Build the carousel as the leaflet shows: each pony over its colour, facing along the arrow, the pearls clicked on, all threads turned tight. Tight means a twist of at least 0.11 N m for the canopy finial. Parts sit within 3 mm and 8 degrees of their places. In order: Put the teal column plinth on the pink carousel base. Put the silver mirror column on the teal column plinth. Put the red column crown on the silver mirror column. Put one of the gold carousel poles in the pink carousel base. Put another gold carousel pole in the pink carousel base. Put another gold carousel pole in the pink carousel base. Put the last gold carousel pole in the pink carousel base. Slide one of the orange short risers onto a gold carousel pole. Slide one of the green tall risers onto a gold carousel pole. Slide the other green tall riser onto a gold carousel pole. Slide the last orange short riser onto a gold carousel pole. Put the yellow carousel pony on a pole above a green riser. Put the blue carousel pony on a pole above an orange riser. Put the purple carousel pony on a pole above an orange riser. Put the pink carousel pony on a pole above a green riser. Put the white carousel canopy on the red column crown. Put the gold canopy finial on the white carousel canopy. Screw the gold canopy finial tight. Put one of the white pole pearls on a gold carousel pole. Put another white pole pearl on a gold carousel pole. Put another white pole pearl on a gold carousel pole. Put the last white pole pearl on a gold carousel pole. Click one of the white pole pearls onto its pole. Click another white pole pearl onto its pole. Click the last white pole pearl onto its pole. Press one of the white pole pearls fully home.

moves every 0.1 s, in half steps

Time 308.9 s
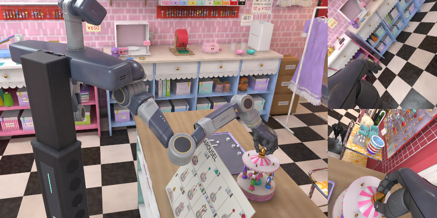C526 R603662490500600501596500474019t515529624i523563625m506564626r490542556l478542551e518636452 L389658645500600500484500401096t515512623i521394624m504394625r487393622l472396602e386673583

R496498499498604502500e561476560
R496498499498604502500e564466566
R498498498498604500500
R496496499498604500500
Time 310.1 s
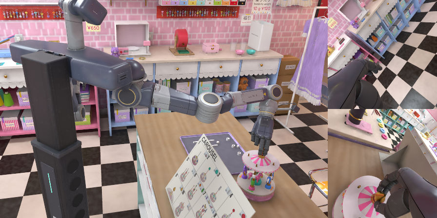C526 R603662490500600500462500408019t515529624i523563625m506563626r490543556l478542551e542613486 L389658645500600500484500401096t515512623i521394624m504394625r487393622l472396602e386673582

Rt500504499i500499500m500498499
Rt500499500i500501500m500501500
Rt500498500i500502500m500502500
Rt500497500i500503500m500503500
Rt500496500i500504500m500504500
Rt500495500i500506500m500507500r500499502l500500502
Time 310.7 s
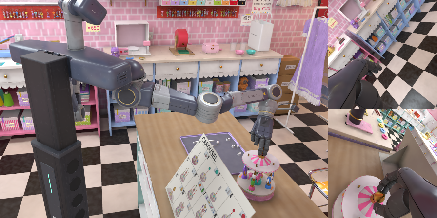C526 R603662490500600500462500408028t515525624i524567625m506568626r490543556l478542551e542613486 L389658645500600500484500401096t515512623i521394624m504394625r487393622l472396602e385673582

Rm500505500r500498506l500499503
Rr500499504l501497504
Rr501497504l501498505
R496498499500496500500i500501500r501498504l500500503
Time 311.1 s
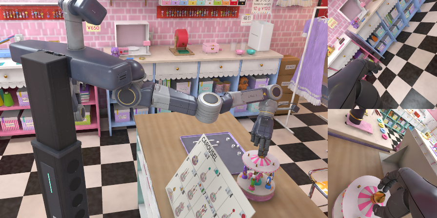C526 R603662490500600500462500407035t515522624i524571625m506572626r490540562l478539556e542613486 L389658645500600500484500401096t515512623i521394624m504394625r487393622l472396602e386673582

R498498498500468500500l500500503
R498498498500436500500r500500502e482506432
R496498499500418500500r499501502l501499502
R496498499500406500500
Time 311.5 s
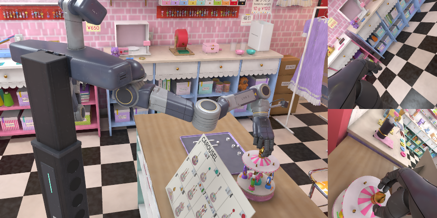C526 R603662490500600500512500401035t515522624i524572625m506572626r490540565l479539559e538615473 L389658645500600500484500401096t515512623i521394624m504394625r487393622l472396602e386673582

R496498501500400500500e459502411
R496498501500398500500r500500501
R496498501502398500500e443500415
R496498501502398500500
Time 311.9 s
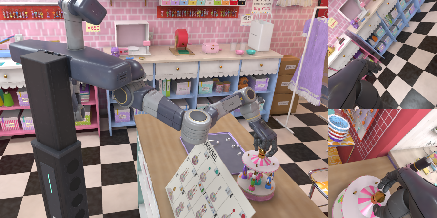C526 R603662490499600500579501438035t515522624i524572625m506572626r490540566l479539559e527615453 L389658645500600500484500401096t515512623i521394624m504394625r487393622l472396602e386673582

R498496500502398500500e438506432
R498496500502400500500
R498496500502406498500e454498458
R498498500502418498500
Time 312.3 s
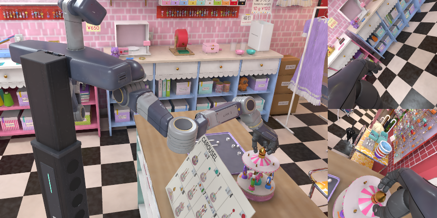C526 R603662490500600499600500507035t515522624i524572625m506572626r490540566l479539560e515616441 L389658645500600500484500401096t515512623i521394624m504394625r487393622l472396602e386673583

R500496498502428500500e481532493
R500498498502428500500
R498500498500422500500
R498498498500418498500
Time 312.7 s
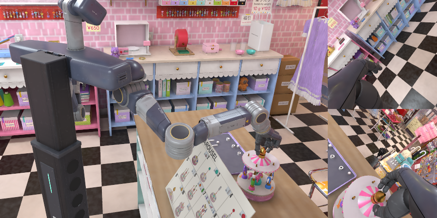C526 R603662490499600500580501560035t515522624i524572625m506572626r490540566l479539560e513622441 L389658645500600500484500401096t515512623i521394624m504394625r487393622l472396602e386673583

R498498500500412498500
R498498500500408500500
R498498500500410500500e561474556
R498498500500414498500
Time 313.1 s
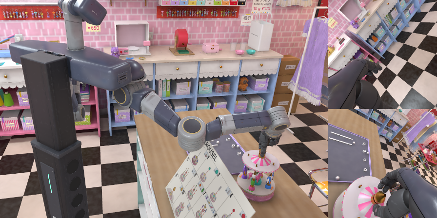C526 R603662490499600500524500597035t515522624i524572625m506572626r490540566l479539560e524621450 L389658645500600500484500401096t515512623i521394624m504394625r487393622l472396602e386673583

R498496498500428498500
R496496499500460500500
hold
hold
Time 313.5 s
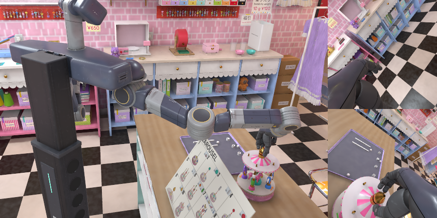C526 R603662490499600500499500600035t515522624i524572625m506572626r490540566l479539560e532616460 L389658645500600500484500401096t515512623i521394624m504394625r487393622l472396602e386673582

R497498496500500498500
R498500498
hold
Rt500505500i500496500m500494499
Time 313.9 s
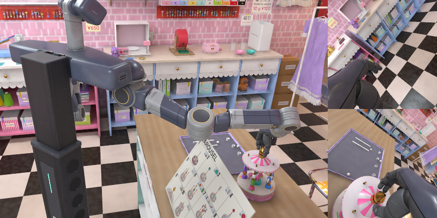C526 R603662490500600500499500600035t515522624i524572625m506572626r490540566l479539560e532616460 L389658645500600500484500401096t515512623i521394624m504394625r487393622l472396602e386673582

hold
Rt500505500i500496500m500494500
Rt500504500i500496500m500495500
Rt500504500i500496500m500495500
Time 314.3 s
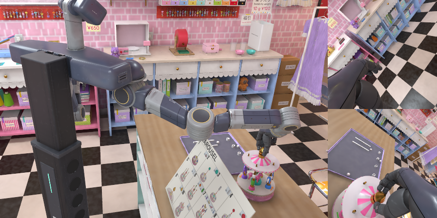C526 R603662490500600500499500600023t515527625i524566625m506565625r490540566l479539560e532616460 L389658645500600500484500401096t515512623i521394624m504394625r487393622l472396602e386673582

Rt500504500i500496500m500495500
Rt500499500i500495500m500500499
Rt500502499i499500500m500499499
Rt500507498i499499499m500497498r500500499
Rt501511498i499498499m500495499r500500497l500500498
R498498498500510500500i500496499l501500497
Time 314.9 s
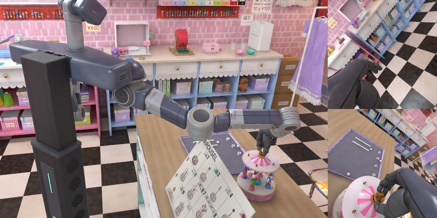C526 R603662490500600500499500600020t515529624i523564625m506564625r490540565l479539559e532616460 L389658645500600500484500401096t515512623i521394624m504394625r487393622l472396602e386673582

R498498500498540500500t501508498r500500497
R496498501500570500500r500500497l501501497e444528431
R496498499502586500500t500508498r500500497
R496498499500592500500r500500497l500500498
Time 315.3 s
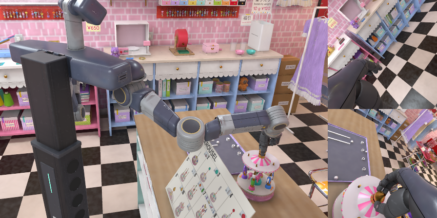C526 R603662490500600500543500590020t515529624i524564625m506563626r490540561l479539555e521621448 L389658645500600500484500401096t515512623i521394624m504394625r487393622l472396602e386673582

R496498501500594500500t501509498i499496499m500495498r500501497l500500498
R496498501500590500500t501510498i499495499m500494498l500501498e465526479
R496498503500590500500t502511497m499493497r500501498l500501498e483558508
R498498502500594500500r500501498e499578536
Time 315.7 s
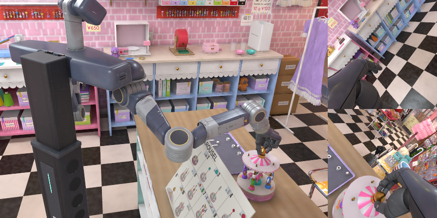C526 R603662490500600500591500541019t514530624i524564625m506563626r490541558l479540553e513629443 L389658645500600500484500401096t515512623i521394624m504394625r487393622l472396602e386673583

R498498500500598500500i499495498l500501499e515562546
R498498500500600500500m500494498r500501499l500501499
R498498500500600500500
R498498498498598500500
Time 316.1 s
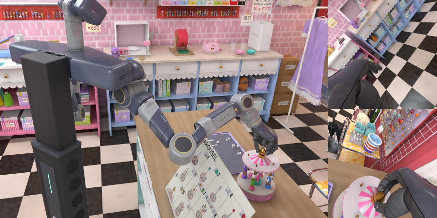C526 R603662490500600501595500469019t515529624i524564625m506563625r490542557l478541551e518637453 L389658645500600500484500401096t515512623i521394624m504394625r487393622l472396602e386673583

R498498498498598502500r499501499l500501499e559474556
R498498500498598502500
R498498500498598502500e559468574
R496496501500600502500
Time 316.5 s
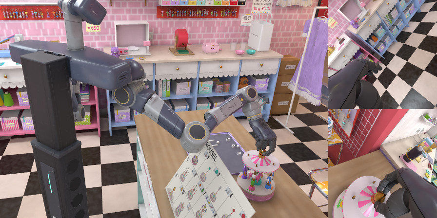C526 R603662490500600501549500413019t515529624i524563625m506562625r490542556l478542551e530632466 L389658645500600500484500401096t515512623i521394624m504394625r487393622l472396602e386673582

R496496501500594502500
R496498501498582502500e543438561
R496498501498572502500e538412543
R496496499500546500500
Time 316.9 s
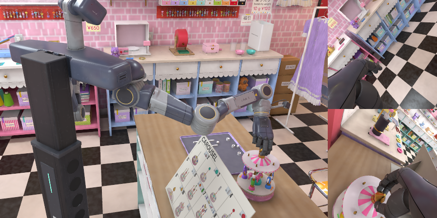C526 R603662490500600500488500401019t514529624i524563625m506563625r490542556l478542551e539620479 L389658645500600500484500401096t515512623i521394624m504394625r487393622l472396602e386673582

hold
hold
R496496499500500502500
Rt502509498i499497499m500496498
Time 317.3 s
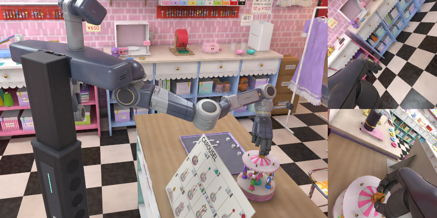C526 R603662490500600500481500402019t515529624i524563625m506562625r490542556l478542551e540618481 L389658645500600500484500401096t515512623i521394624m504394625r487393622l472396602e386673582

Rt500503500i500499500m500499500
Rt500499500i500501500m500501500
Rt500498500i500502500m500502500
Rt500497500i500503500m500504500
Rt500496500i500504500m500505500
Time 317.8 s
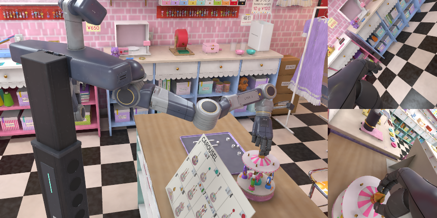C526 R603662490500600500481500402024t515526625i524566625m506565625r490542556l478542551e540618481 L389658645500600500484500401096t515512623i521394624m504394625r487393622l472396602e386673582

Rt500495500i500505500m500507500r500500503l501498503
Rr500499503l501497505
Rt500498500r500498507l500499503
Ri500501501r500500504l500499505
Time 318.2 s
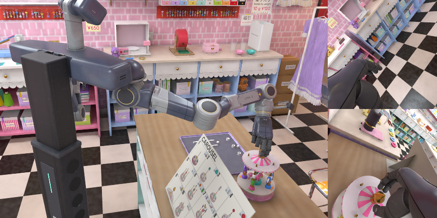C526 R603662490500600500481500402035t515522625i524571625m506572626r490541560l478540555e540618481 L389658645500600500484500401096t515512623i521394624m504394625r487393622l472396602e386673582

R498498500500494500500r500500503
R498498500500460500500i500501500r500500502l501499504e486502460
R498498498500422500500r500500502
R495498497500404500500r500500502
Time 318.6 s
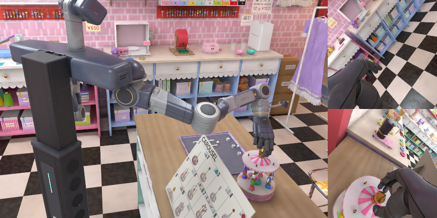C526 R603662490500600500512500401036t515521625i524572625m506572626r490541564l478539559e537619472 L389658645500600499484499401096t515512623i521394624m504394625r487393622l472396602e386673582

R496498499502400500500r500500502e452508408
R496498501502400500500
R496498503500400500500r500499501e442504419
R496498503500398500500
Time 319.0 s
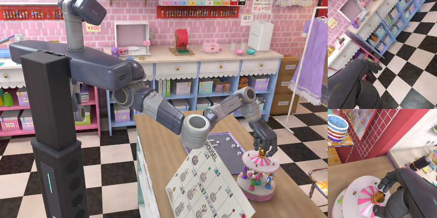C526 R603662490500600500578500437036t515521625i524572625m506572626r490541566l479539559e526621453 L389658645500600500484500401096t515512623i521394624m504394625r487393622l472396602e386673583

R496498501502398500500e439510438
R498496498502402500500
R498496498502406500500e461500465
R500498498502412500500e472494476
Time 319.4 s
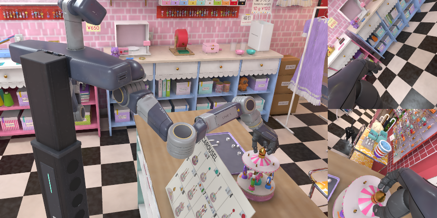C526 R603662490499600500600501507036t515521625i524572625m506572626r490540566l479539559e514622442 L389658645500600500484500401096t515512623i521394624m504394625r487393622l472396602e386673583

R500498498502414498500
R500498498502414500500
R498498500500414500500
R498496500500418498500
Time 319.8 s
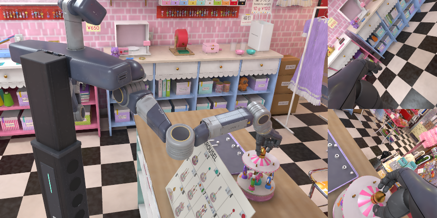C526 R603662490499600500575501567036t515521625i524572625m506572626r490540566l479539559e515624443 L389658645500600500484500401096t515512623i521394624m504394625r487393622l472396602e386673582

R498498500502448498500e523496519
hold
hold
R496498499
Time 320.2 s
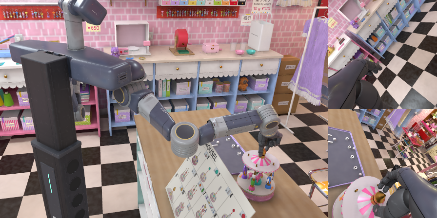C526 R603662490500600501558500582036t515521625i524572625m506572626r490540566l479539559e518623445 L389658645500600500484500401096t515512623i521394624m504394625r487393622l472396602e386673582

hold
hold
Rt500505500i500496500m500495500
Rt500506500
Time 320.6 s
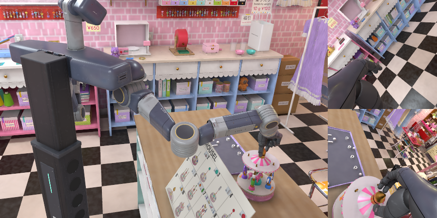C526 R603663490500600500558500582031t515524625i524570625m506569626r490540566l479539559e518623445 L389658645500600500484500401096t515512623i521394624m504394625r487393622l472396602e386673582

Rt500506500i500496500m500495500
Rt500505500i500496500m500494500
Rt500505500i500496500m500495500
Rt500500499i500496500m500494500
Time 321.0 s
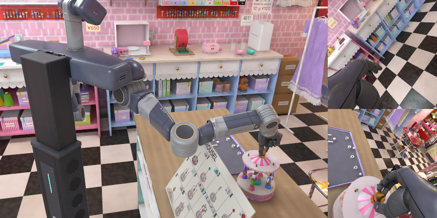C526 R603662490500600500558500582022t515528625i524564625m506564626r490540566l479539559e518623445 L389658645500600500484500401096t515512623i521394624m504394625r487393622l472396602e386673582

Ri500495500m500500499
Ri500495500
Ri500495500
Rt501504499i499499499m500496499
Rt501507499i499499499m500494499r500500497l500501498
Rt501506499m500496499l501500497
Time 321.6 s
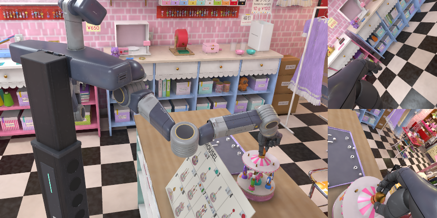C526 R603662490500600500558500582020t515528624i524562625m506564625r490540565l479539559e518623445 L389658645500600500484500401096t515512623i521394624m504394625r487393622l472396602e386673582

R498498498500506500500t501506499i500497499m500496499r500500497l501500497
R498498498500538500500t500507499m500495499r500500497l501500498
R496500499498574500500i499496499r500500497l500500498e471524484
R496500501500590500500t500508498m500495498r500500497l500500498e476556503
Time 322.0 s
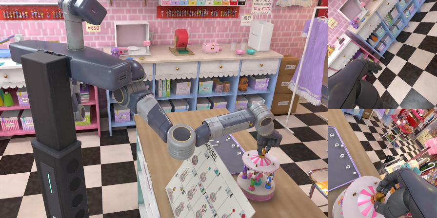C526 R603663490500600499579501562019t515529624i524562625m506564626r490540561l479539555e514625443 L389658645500600500484500401096t515512623i521394624m504394625r487393622l472396602e386673582

R496498501500594500500t501509498i499495499m500493498r500501497l500501498e492578531
R498498500500598500500t501510497m500492497l501501498e511568547
R498500498500602500500i499494498r500501498l501501498
R496498499500604500500i499495498r500501498l500501498
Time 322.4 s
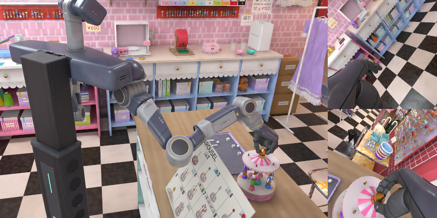C526 R603662490500600500600500492019t515529624i524562625m507563626r490541558l479540553e515638450 L389658645500600500484500401096t515512623i521394624m504394625r487393622l472396602e386673583

R496498499500604500500m499493497
R496498501500602502500e559480560
R496498501498602502500r500501499l500501499e562466564
R496498499498602500500
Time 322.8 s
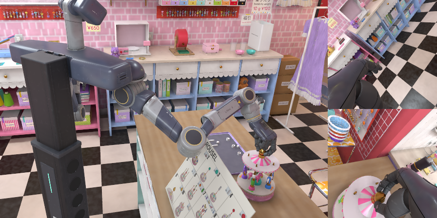C526 R603663490500600500565500424019t515529624i524562625m506563625r490542557l478541551e527634463 L389658645500600500484500401096t515512623i521394624m504394625r487393622l472396602e386673582

R496496499500602500500
R496498501500590500500e547466576
R496498503498576500500e539436549
R496498501500568500500e537414535
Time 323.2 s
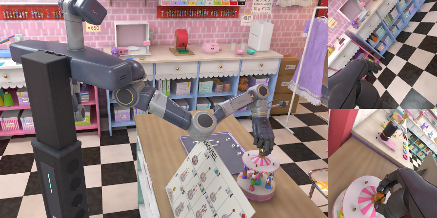C526 R603663490500600500502500400019t515529624i524562625m506563625r490542556l478542551e537626478 L389658645500600500484500401096t515512623i521394624m504394625r487393622l472396602e386673582

R496496499502546500500e522440523
R496496501502520500500
R496496501500504500500
hold
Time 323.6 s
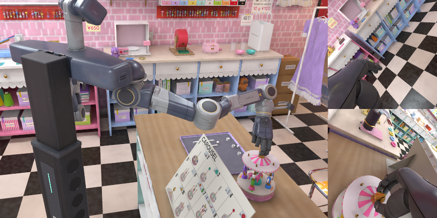C526 R603663490500600500480500402019t515529624i524562625m506563625r490542556l478542551e540618481 L389658645500600500484500401096t515512623i521394624m504394625r487393622l472396602e386673582

Rt499508498i499496499r499501499
Rt500504499i500498499m500497499
Rt500499500i500501500m500501500r500499500
Rt500498500i500502500m500502500r501499501
Rt500497500i500503500m500503500
Rt500496500i500503500m500503500
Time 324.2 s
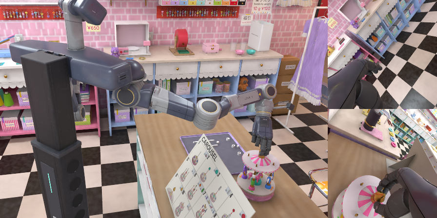C526 R603662490500600500481500402024t515527624i524565625m506566626r491542556l478542551e540618481 L389658645500600500484500401096t515512623i521394624m504394625r487393622l472396602e386673582

Rt500495500i500507500m500506500r500499502l500499501
Rr499499506l501498505
Rl500498504
Rl501498504
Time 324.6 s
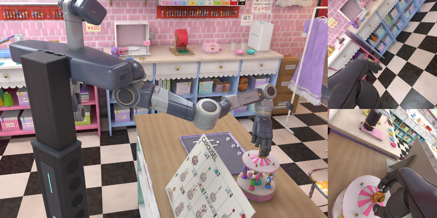C526 R603662490500600500481500402034t515522624i524572625m506572626r490541561l479540555e540618481 L389658645500600500484500401096t515512623i521394624m504394625r487393622l472396602e386673582

Rr500500502l501498503
R498498498500470500500r500500502l501499503
R498498498500430500500i499500500r500500502e474514431
R496498499500408498500r500500502
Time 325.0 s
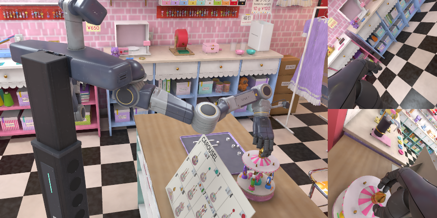C526 R603662490500600500506500400035t515522624i524572625m506572626r490541564l479538558e537620474 L389658645500600499484499401096t515512623i521394624m504394625r487393622l472396602e386673582

R496498499502402500500r500500502l500500501e454508408
R496498501502400500500
R496498501500398500500e444504417
R496498501500398500500l500501501
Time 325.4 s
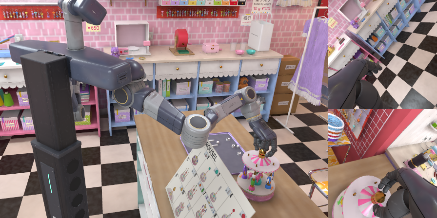C526 R603663490500600500574500433035t515522624i523572625m506572626r490541566l479538559e526621454 L389658645500600500484500401096t515512623i521394624m504394625r487393622l472396602e386673582

R498498500502400500500e440506436
R498498500502402500500
R498496498500404500500e456504462
R498496498502408498500e468498472
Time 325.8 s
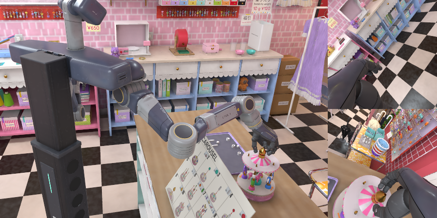C526 R603663490499600499600501502035t515522624i523572625m506572626r490541566l479539560e515623442 L389658645500600500484500401096t515512623i521394624m504394625r487393622l472396602e386673582

R500496498502414498500
R500496498502416500500
R500498500502414500500
R498498500500412500500e532500528
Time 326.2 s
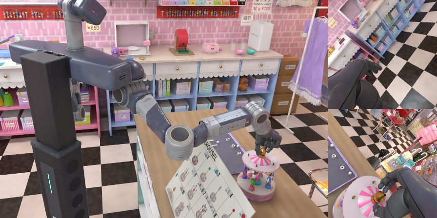C526 R603662490500600500578500563035t515522624i523572625m506572626r490541566l479539560e514624442 L389658645500600500484500401096t515512623i521394624m504394625r487393622l472396602e386673582

R498498500500438500500
R498496500502474498500
hold
hold
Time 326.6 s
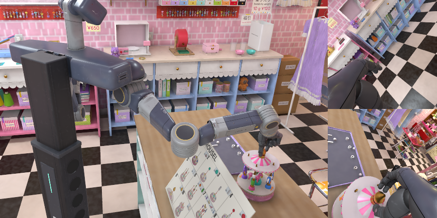C526 R603662490500600501557499582035t515522624i523572625m506572626r490541566l479539560e518624445 L389658645500600500484500401096t515512623i521394624m504394625r487393622l472396602e386673582

Ri500499500m500497499
Rt500504500i500496500m500494499
Ri500496500
Ri500496500m500496500
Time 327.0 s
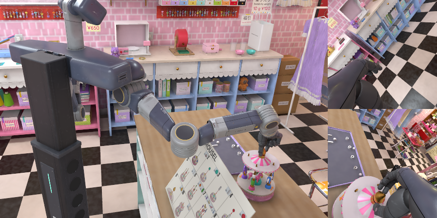C526 R603662490500600501557499582028t515525624i523569625m506567625r490541566l479539560e518624445 L389658645500600500484500401096t515512623i521394624m504394625r487393622l472396602e386673582

Rt500503500i500496500m500496500
Ri500496500m500496500
Rt499503500i500495500m500496500
Rt499500500i500495500m500501500
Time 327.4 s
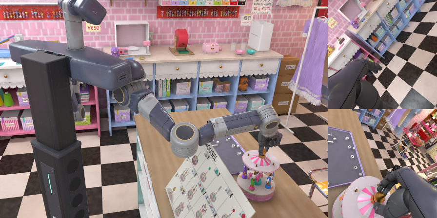C526 R603662490500600501557499582022t515527624i523564625m506563625r490541566l479539560e518624445 L389658645500600500484500401096t515512623i521394624m504394625r487393622l472396602e386673582

Rt500498500i500498500
Rt501503499m500498499l500500499
Rt501508499i500497499m500495499r500500497l500500497
Rt500505499i500498499m500497499l501500497
Rt500505499r500500497
R496498499498528500500t500505499i499497499m500497499r500500497l501501498
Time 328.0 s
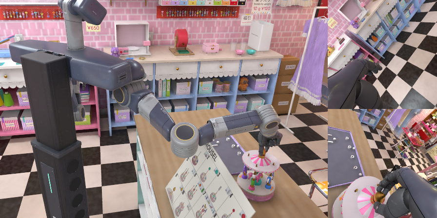C526 R603662490500600500557499582021t515527624i524563625m506563625r490541563l479539557e518624445 L389658645500600500484500401096t515512623i521394624m504394625r487393622l472396602e386673582

R496500501498566502500t500506499i499496499l500500498e471518482
R496500501500588500500r500500497l500500498e473546496
R496498501500594500500t502508499i499495499m500495499r500500497l500500498e487570522
R498498500500598500500t503510498m500494498l500501498e504574544
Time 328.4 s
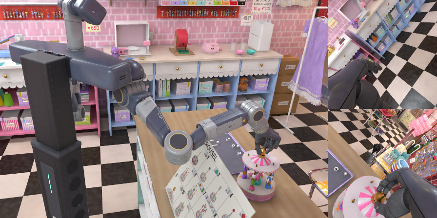C526 R603662490499600500593501536020t514528624i524563625m506563625r490540560l479540554e513633445 L389658645500600500484500401096t515512623i521394624m504394625r487393622l472396602e386673583

R498500498500602500500i499494498r500501497l500501498
R496500499500602500500l500501498
R496498501498602500500
R496498501498602500500r500501499l500501499
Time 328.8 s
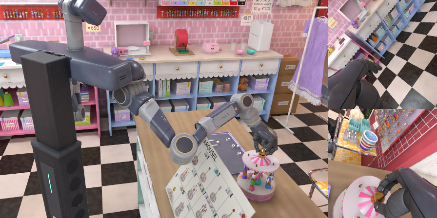C526 R603662490500600501592500460019t515528624i523563625m506562625r490541557l478541552e520638455 L389658645500600500484500401096t515512623i521394624m504394625r487393622l472396602e386673583

R498498500498602500500e560474564
R498498500500602500500
R498498500500604500500r499501499e558466581
R496498501498596502500
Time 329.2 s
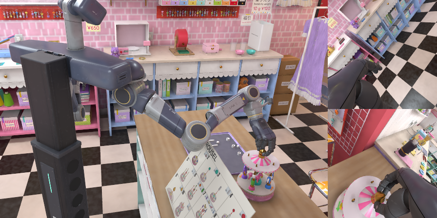C526 R603663490501600501537500407019t515528624i523563625m506562625r490542556l478542551e532633470 L389658645500600500484500401096t515512623i521394624m504394625r487393622l472396602e386673582

R496498503498582502500e543446561
R496500503500572502500e538418539
R496498501500556500500e529426530
R498496498500528500500
